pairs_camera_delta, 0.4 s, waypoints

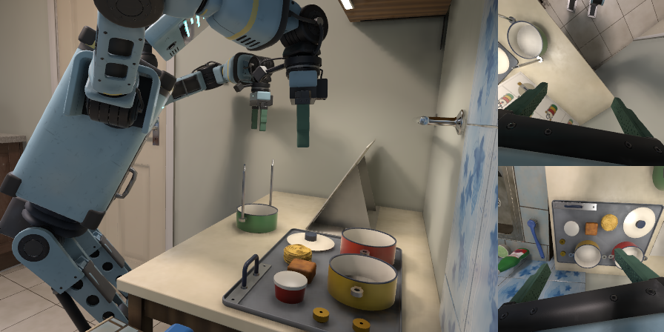R 103 -49 645, 1 100 8, 15 -8 99, 110. L 33 -140 1204, -4 99 16, -22 -16 96, 110. Base. Camera 346, 4 -99 -16

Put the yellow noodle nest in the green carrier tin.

R: position x=-45 y=+42 z=-68 rotation rx=-0.1 ry=+19.7 rz=+1.9 | L: position x=+0 y=-1 z=+0 rotation rx=+0.0 ry=+0.0 rz=-0.1 | base forward=+0 left=+0 turn_left=+0.0
